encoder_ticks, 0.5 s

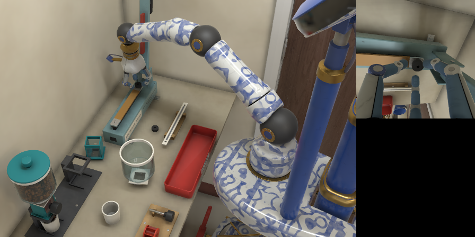R joints 14 55 13 58 -20 67 103, 668 -110 902, 2 -13 -99, -19 -97 13, 36, tips 0 -26 146, 23 13 146, -22 13 147. Torso joints 514. Base. Camera -165 931 2022, 37 -60 -71, -85 -52 -1
2205,2672,2202,2713,1819,2806,3218,36,0,-26,146,23,13,146,-22,13,147,514,0,0,2048

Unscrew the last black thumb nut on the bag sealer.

2156,2677,2085,2715,1922,2776,3686,36,0,-26,146,23,13,146,-22,13,146,514,0,0,2048
